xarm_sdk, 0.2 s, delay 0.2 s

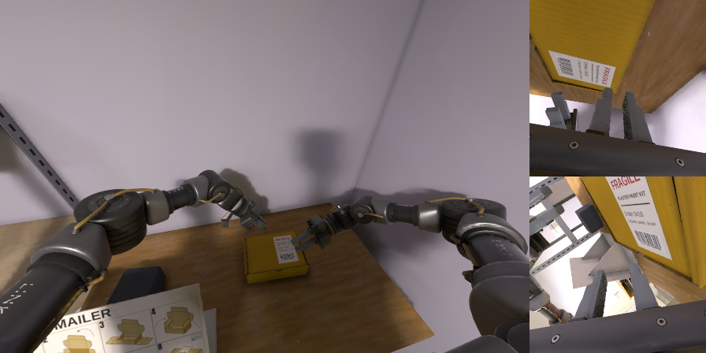R 482 -237 977, -8 92 -37, -27 -38 -88, 29. L 592 -141 991, -6 -59 -80, 99 -10 1, 15. Base. Camera 140 -23 1548, 79 -22 -57, -26 -97 0
right.set_servo_cartesian([481.8, -236.7, 976.9, -113.0, 16.2, -2.1])
right.set_gripper_position(227)
left.set_servo_cartesian([591.6, -141.5, 991.3, 179.6, 36.4, 83.9])
left.set_gripper_position(116)
base.move(0.0, 0.0, 0.0)

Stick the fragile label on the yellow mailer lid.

right.set_servo_cartesian([527.9, -230.6, 973.3, -145.6, 8.1, -6.5])
right.set_gripper_position(226)
left.set_servo_cartesian([626.3, -73.2, 1048.4, 180.0, 32.0, 84.2])
base.move(-0.2, 0.0, 0.0)
